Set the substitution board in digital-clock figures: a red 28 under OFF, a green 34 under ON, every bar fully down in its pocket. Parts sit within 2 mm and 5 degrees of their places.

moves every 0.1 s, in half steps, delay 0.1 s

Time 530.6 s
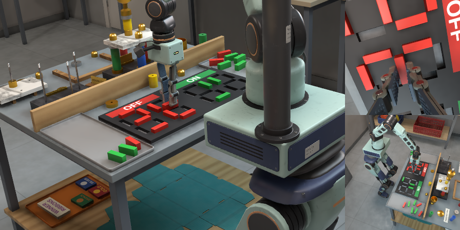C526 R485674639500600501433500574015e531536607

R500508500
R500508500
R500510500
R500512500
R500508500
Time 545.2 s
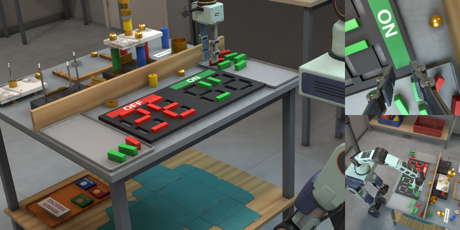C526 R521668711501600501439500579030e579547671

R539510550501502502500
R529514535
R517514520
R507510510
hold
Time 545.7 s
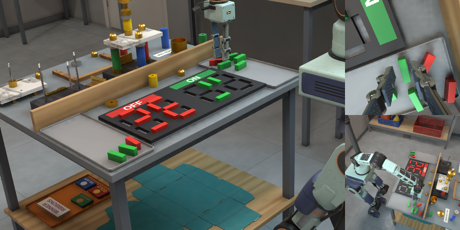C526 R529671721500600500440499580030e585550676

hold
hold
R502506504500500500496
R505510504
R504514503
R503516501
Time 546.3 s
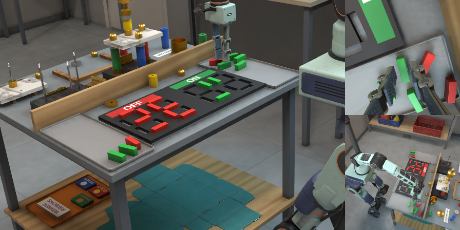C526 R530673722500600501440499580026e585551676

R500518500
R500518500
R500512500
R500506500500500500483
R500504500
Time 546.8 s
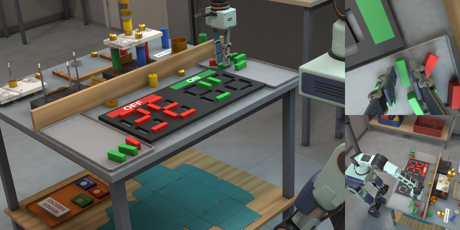C526 R530677722500600501440499580026e584553678

hold
hold
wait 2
R500500500500500500493
hold
hold
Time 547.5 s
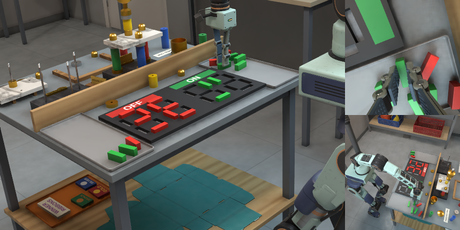C526 R530677722500600501440499580015e584554678

R500480500e508492498
R498460496e512480492
R494448479e508466480
R486450455500498500500e502458470
R478466430499496498500e493460465
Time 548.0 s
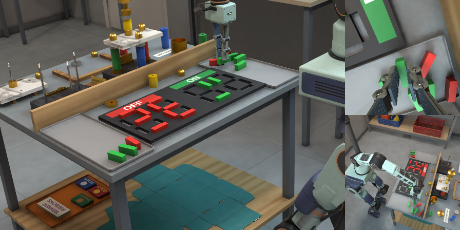C526 R530670721500600501440499580015e586549676

R471486414499496498500
R469498406499496498500
R470498403500494500500
R471498405498494501500
R469500406498496501500
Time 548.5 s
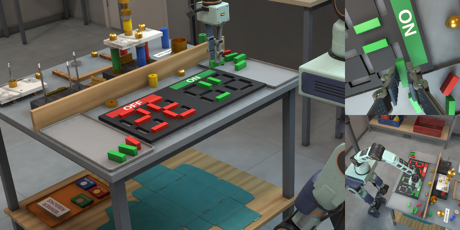C526 R522666698500600502437499577015e582540665

R469502404497496499500
R471502405499494498500
R474502414
R478506426498496501500
R482512444
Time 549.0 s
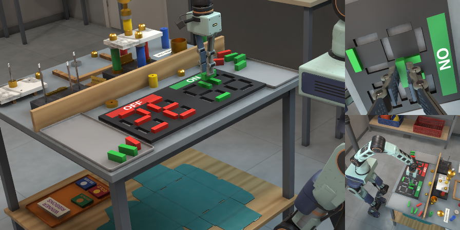C526 R514666672501600501433499575015e574535655

R487518462
R493518481
R499514494
R500506500
hold
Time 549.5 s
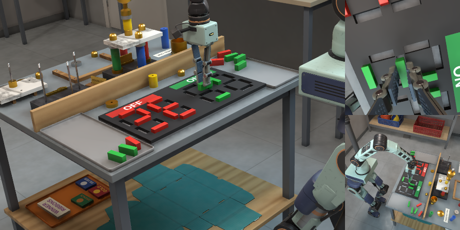C526 R511670663500600500432500574015e570536653

hold
hold
R500502500
R500506500
R500510500
R500512500
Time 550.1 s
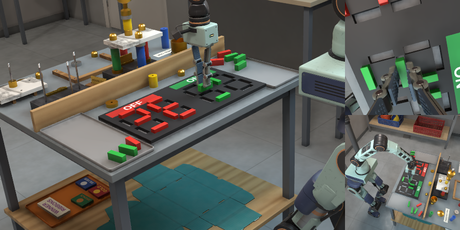C526 R511671663500600500432500574015e570536653

R500510500
R500510500
R500510500
R500512500
R500512500
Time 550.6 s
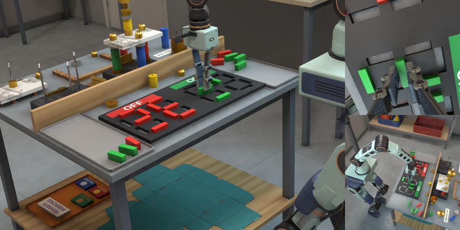C526 R511674663500600500432500574015e568538654

R500510500
R500508500
R500506500
R500504500500500500515
R500502500
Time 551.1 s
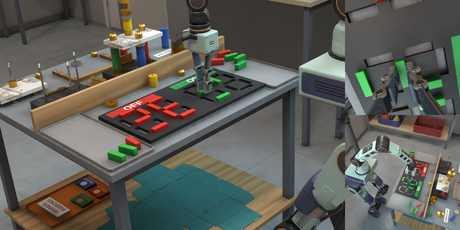C526 R511676663500600500432500574015e567539655

R500502500
hold
hold
hold
R501480502
R504460507
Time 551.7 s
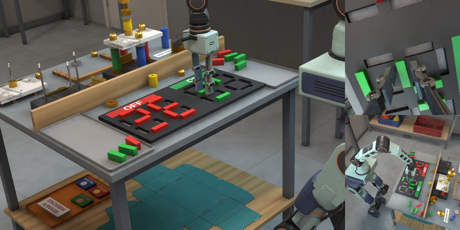C526 R511676663500600500432500574030e567540655

R514456531500498500500
R526468559500496500492
R536484578
R540494587500498500500
R542500591500496500500
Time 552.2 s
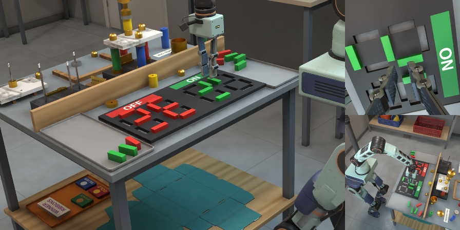C526 R518668677500600500431500572023e576536657

R540500592500496500500
R542500591502496499500
R543500593502496499500
R543500593502496499500
R541502589500496500500
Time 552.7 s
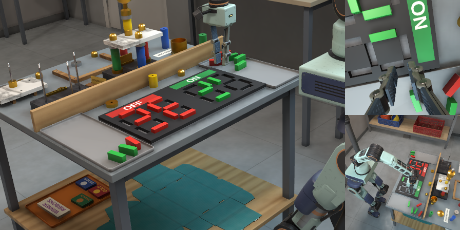C526 R529668702500600500428500570022e585540667

R539502590500496500500
R540502592
R538504584502498499500
R535506572502496499500
R528510560
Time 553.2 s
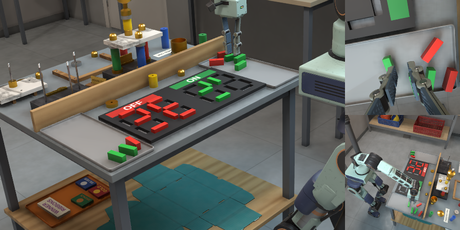C526 R539668724500600500426500568022e593548677

R519514542
R509514522
R504510512
hold
hold
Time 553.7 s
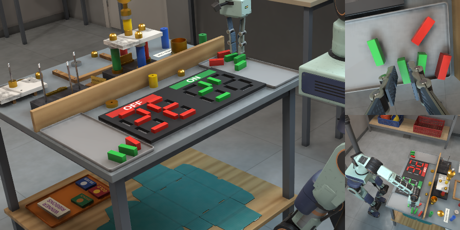C526 R544672734501600500425500567022e595553681

hold
R499512498500498500500
R499524498
R500528500e503516510
R500524500
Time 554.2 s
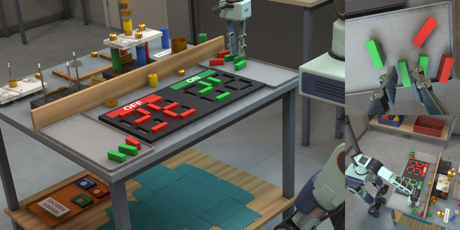C526 R544675734501600500425500566022e594555682

R500516500
R500506500
hold
R500500500500500500487
hold
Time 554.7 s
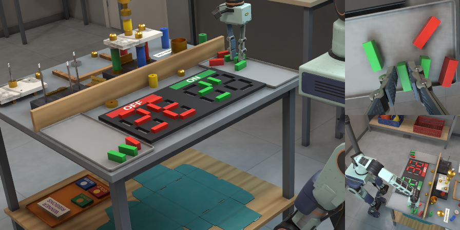C526 R544678734501600500425500566022e594557683

R500500500
hold
hold
R500500500500500500493
hold
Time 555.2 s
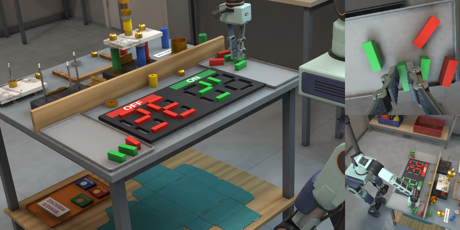C526 R544678734501600500425500566015e594557683

hold
R500480500
R498458496
R486446482500502500500
R470452464
R452468441500502500500
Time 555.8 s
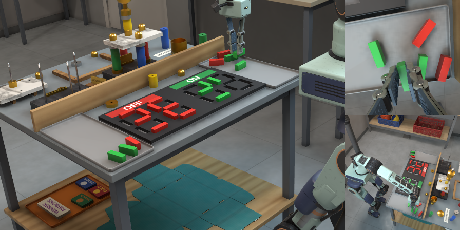C526 R543670732500600501425500567015e595552680

R442486426500504500500
R437496420500504500500
R437500420500504500500
R437500420498504501500
R436500418498504501500
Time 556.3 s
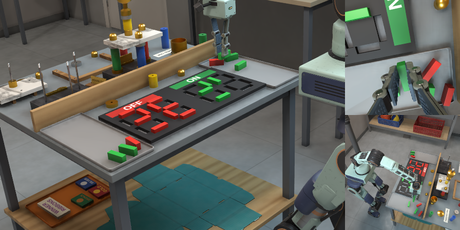C526 R528666713501600501427499569015e586545672

R437500420498504501500
R437500420500504500500
R437500420500504500500
R437502422
R443504428498502501500
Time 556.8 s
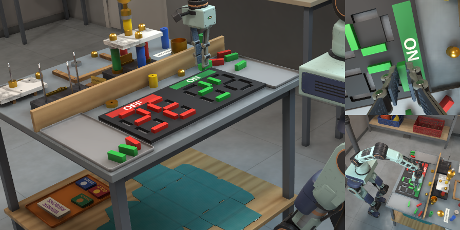C526 R510666691500600501430500572015e574543664

R449506436498504501500
R461512450
R475518468
R487516484
R495512496
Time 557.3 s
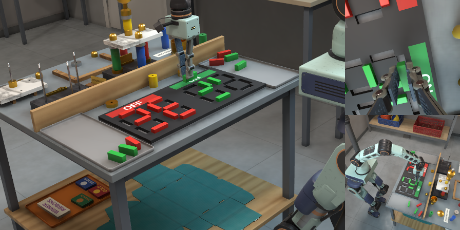C526 R498669676500600500432500573015e565545659

hold
hold
hold
R500504500
R500508500502502499500
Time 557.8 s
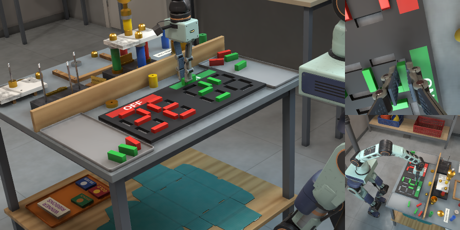C526 R497670676500600500432500573015e564546659

R500510500
R500510500
R501512502
R501512502
R500510500
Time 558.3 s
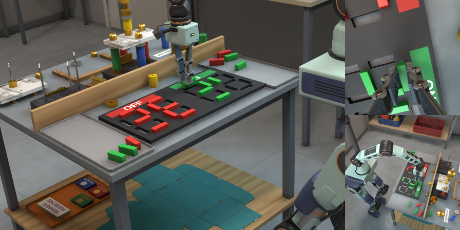C526 R497673676500600501432500574015e562547659

R499510498
R500512500
R500514500
R500510500
R500506500
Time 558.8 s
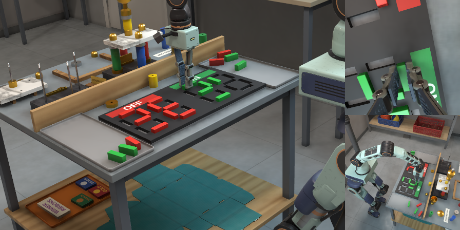C526 R497676676500600501432500574015e561549659

R500504500500500500515
hold
hold
hold
hold
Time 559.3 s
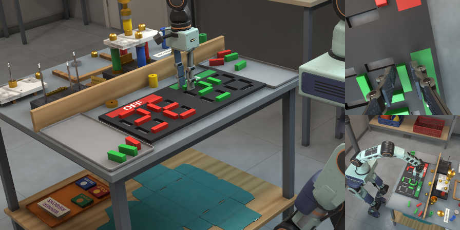C526 R497677676500600501432500574030e561549660

hold
R500480500e513492504
R505460504e523480502
R525456523500498500500
R546466542498496501500
R561482558498494501500
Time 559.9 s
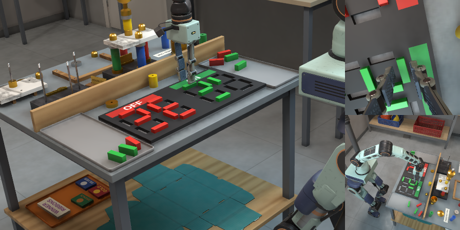C526 R499671677500600501432499573030e565546660

R570492565500494500500
R571500565499494498500
R573500568499494498500
R573500568500494500500
R573500568502494499500
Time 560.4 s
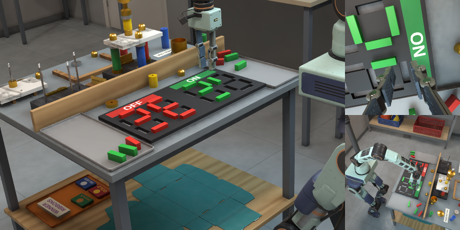C526 R518668695500600500428500569030e579542666

R573500568502494499500
R572502566500494500500
R567504560500494500500
R559506553
R544510542502496499500
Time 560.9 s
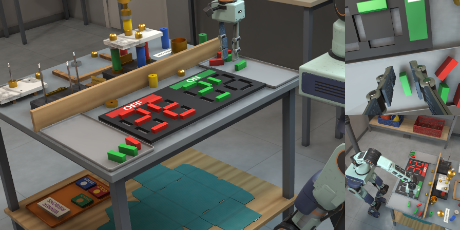C526 R538668712500600501424499565030e593543672

R532514531
R518514518500498500500
R509510509
hold
R499502498
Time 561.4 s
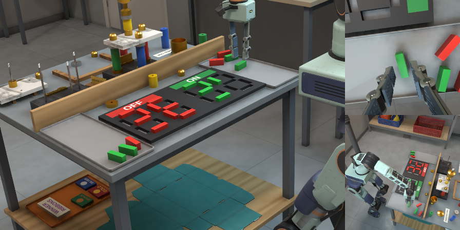C526 R546671720500600501423499563030e597545676

hold
R500500500
R500502500
R500512500
R502522499
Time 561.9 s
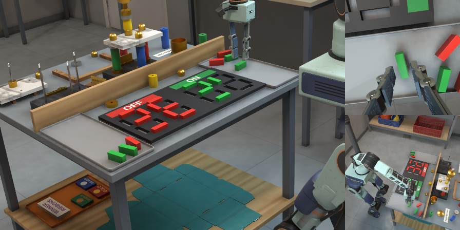C526 R545672720500600501423499563030e597545676

R502526499
R500524500500500500479
R500516500
hold
hold
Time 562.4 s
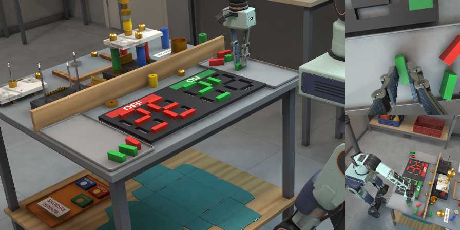C526 R546678720500600501423499563016e595548678

hold
R500480500
R498460496500500500493
R493448481500502500500
R487450462500506500500
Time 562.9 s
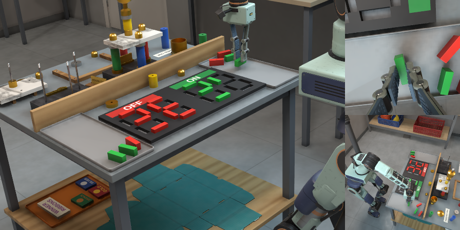C526 R545672719500600501423499563015e596546676

R478466435499508498500
R471484418499510498500
R467496409500510500500
R468500411500510500500
R471504418498508501500
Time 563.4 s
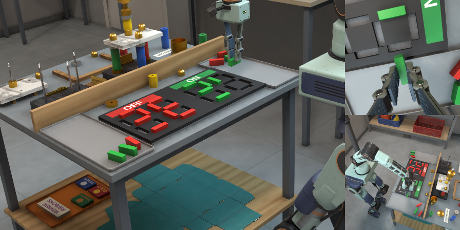C526 R538666699500600502428499570015e592536666

R475508425497508499500
R482514444
R488518463500504500500
R494516483
R497512495498500501500
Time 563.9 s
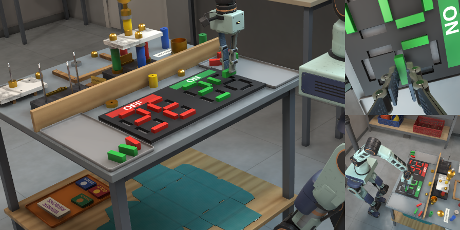C526 R533669683500600501432499574015e585533659

hold
hold
R500500500
hold
hold
R500504500
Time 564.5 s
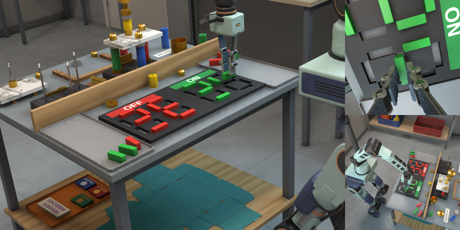C526 R533670683500600501432500573015e585534660

R500510500
R500512500
R500510500
R500510500
R500510500
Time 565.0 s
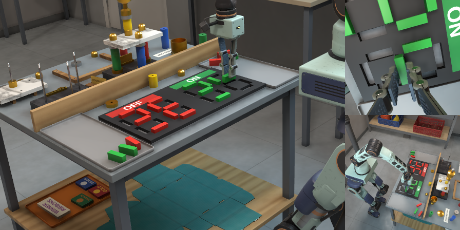C526 R533673683500600500432500573015e584535661

R500510500
R500510500
R500512500
R500510500
R500508500
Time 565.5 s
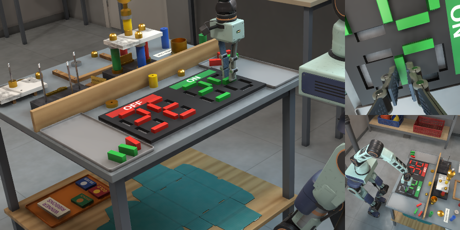C526 R533676683500600500432500573015e582537662

R500506500500500500515
hold
hold
hold
hold
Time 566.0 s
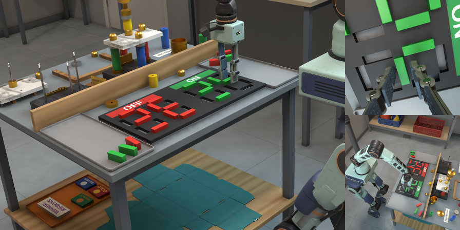C526 R533677683500600501432500573030e582537663

hold
R501480502
R500460509500502500500
R503456537500506500500
R508468568500508500500
R509482592500510500500
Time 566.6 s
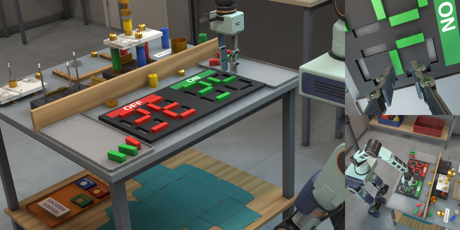C526 R533670689500600501434499575030e585535661

R510494603500512500500
R512500606500512500500
R513502608502510499500
R512502606502510499500
R511502605502512499500e509550545
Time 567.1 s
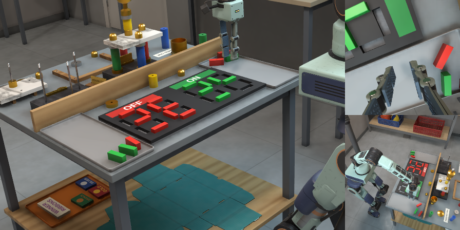C526 R536668717501600500442500582030e589543671

R511504596501510502500e507550539
R511506587503510501500e501548533
R506510569503508501500e498542526
R503512550503506501500
R503514528
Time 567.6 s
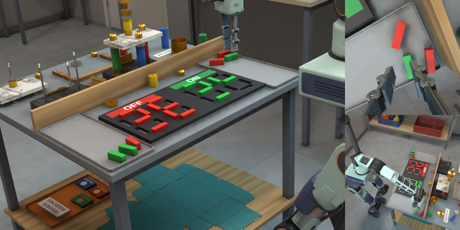C526 R539670740500600500450500587030e590556682

R499510512
R500506504
hold
hold
hold
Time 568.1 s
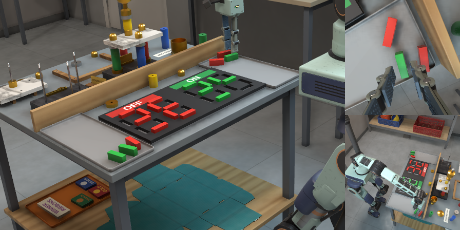C526 R539672742500600501450499587030e590560683

R500512500
R501522497
R501528497
R500524500500500500479
R500516500
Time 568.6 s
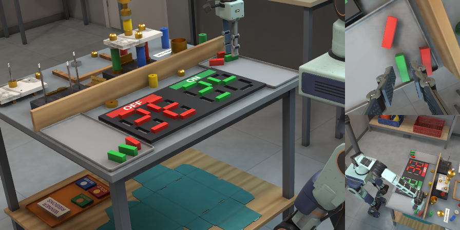C526 R540676742500600501450499587030e589561684

R500506500
hold
hold
hold
R500500500500500500493
hold
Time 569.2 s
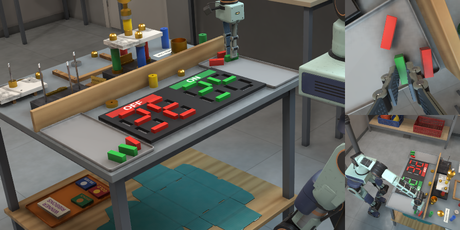C526 R539678742500600501450499587015e589562685

hold
R500480500
R499460498500502500500
R498452492500512500500
R498460483499522498500
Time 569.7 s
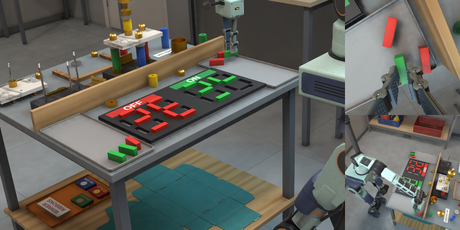C526 R539672742500600501452499588015e589560683

R495472473499528498500
R494482462500532500500
R494490458500536500500
R494494458498536501500
R493498456498536501500
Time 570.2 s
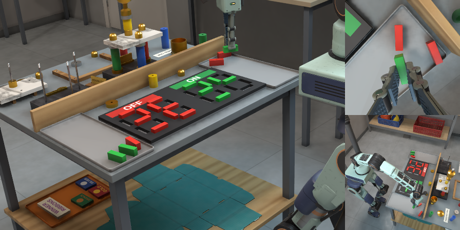C526 R538666734501600501476499597015e588551677

R495498455500536500500
R495498455500536500500
R493500456499536498500
R493500456497534499500
R493500456498536501500
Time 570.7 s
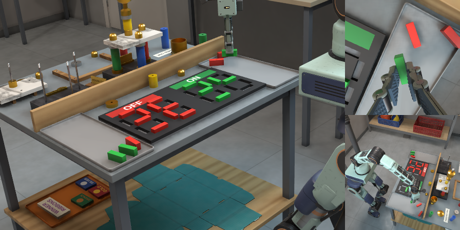C526 R536666721501600501514499599015e585544671

R494500458500534500500
R495500455500534500500
R492500454500536500500
R493500456500536500500
R496502457499534498500
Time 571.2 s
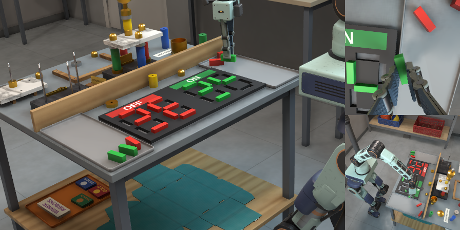C526 R535666709500600501546499589015e581538663

R496504457499534498500
R495504460500532500500
R495506464500530500500
R494510471500522500500
R496514479500514500500
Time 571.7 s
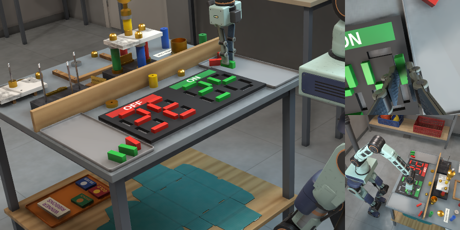C526 R533667699501600501569499573015e577534656

R499514489500506500500
R501512497
R500508500
hold
hold
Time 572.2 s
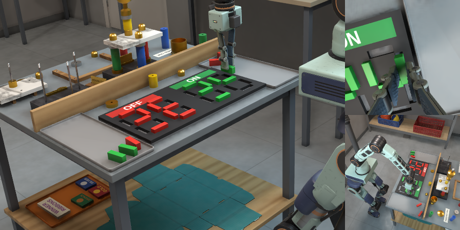C526 R533670696501600501573499568015e575535656

hold
R499504498
R499508498
R499512498
R500512500
R500512500
